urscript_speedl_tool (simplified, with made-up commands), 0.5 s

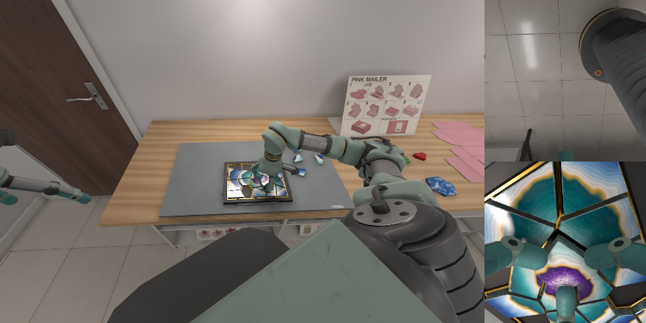R 99 573 404, -3 100 1, -83 -2 -56, 36, tips 0 -25 132, 22 13 132, -23 14 132. L -379 295 125, 0 100 0, 86 0 52, 142, tips 0 82 147, 71 -41 147, -71 -41 147. Base. Head -31 48. Camera 611, 0 75 67, 100 0 0

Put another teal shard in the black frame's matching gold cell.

right: speedl(in_tool([-0.001, 0.001, 0.006, -0.01, 0.00, -0.01]), a=5)
right: rq_move(218)
right: set_thumb([0.000, -0.006, 0.004])
right: set_index([0.007, 0.003, 0.003])
right: set_middle([-0.007, 0.005, 0.004])
left: speedl(in_tool([0.000, 0.000, 0.000, 0.00, 0.00, 0.00]), a=5)
left: rq_move(0)
left: set_thumb([0.000, 0.000, 0.000])
left: set_index([0.000, 0.000, 0.000])
left: set_middle([0.000, 0.000, 0.000])
set_base([0.000, 0.000, 0.000])
set_head([0.00, 0.00])
